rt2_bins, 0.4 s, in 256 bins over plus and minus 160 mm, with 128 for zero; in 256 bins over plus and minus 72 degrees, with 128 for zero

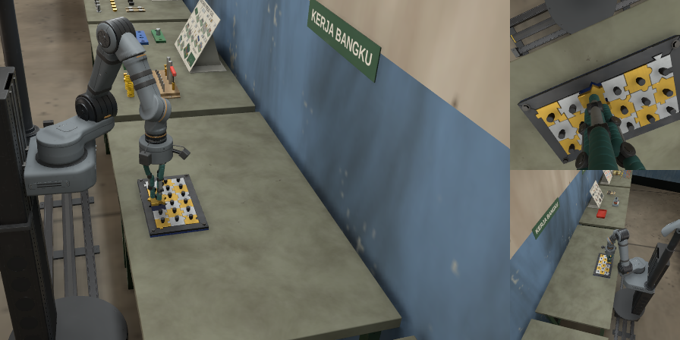R 339 -95 56, -1 1 -100, -39 92 1, 12. Base. Camera 218 -1612 1074, 24 82 -52, 97 -24 6

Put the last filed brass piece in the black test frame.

0 130 127 116 128 128 127 255 128 128 128
